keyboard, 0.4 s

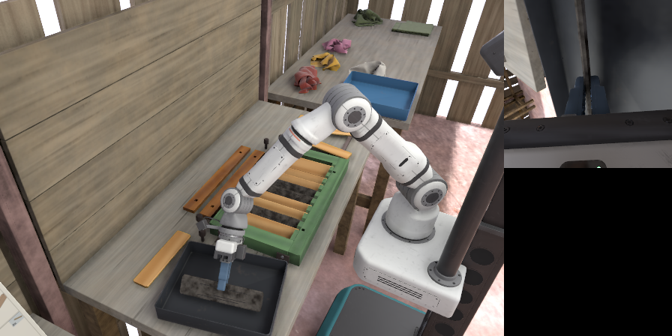R -63 878 689, -16 77 -62, 19 64 75, 7. Base. Camera 1733, 1 58 81, 100 -2 0

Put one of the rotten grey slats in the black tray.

> f15 x6
